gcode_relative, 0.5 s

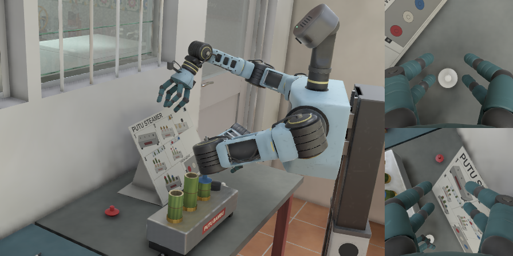R 542 -136 347, 37 45 -82, 77 -64 0, 45, tips 19 -31 131, 19 31 130, -19 31 131, -19 -31 131. L 333 -237 98, 24 -55 -80, -92 -40 0, 42, tips 19 29 131, 19 -29 131, -19 -29 131, -19 29 131. Base. Camera 119 1395 826, 20 -92 -33, -97 -23 7

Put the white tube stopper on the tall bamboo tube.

T1 G91 G1 X0.0 Y0.0 Z0.0 A0.0 B0.0 C0.0 S45.8
T2 G91 G1 X2.9 Y2.0 Z-46.9 A0.0 B0.0 C0.0 S23.9
T2 M100 (thumb) 0.0 -9.7 0.7
T2 M100 (index) 0.0 9.3 0.1
T2 M100 (middle) 0.0 8.5 -0.1
T2 M100 (ring) 0.0 -9.5 0.1
